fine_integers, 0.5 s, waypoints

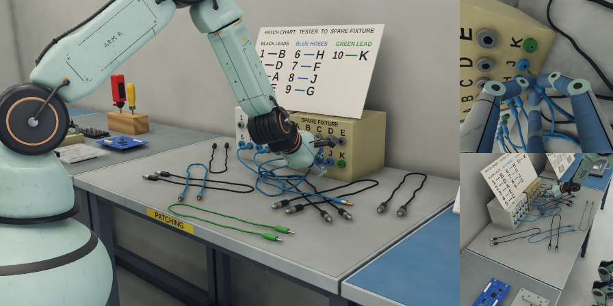R 622 -143 55, 83 9 -55, -56 15 -81, 7, tips 0 -11 146, 11 3 144, -11 3 144. Base. Camera -370 -846 415, 67 69 -26, 71 -70 -4
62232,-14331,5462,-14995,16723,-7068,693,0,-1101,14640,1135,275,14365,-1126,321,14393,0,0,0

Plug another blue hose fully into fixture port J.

63363,-14328,5462,-14719,16664,-7358,0,0,-941,14591,-251,63,13672,265,67,13681,-52,-12,1
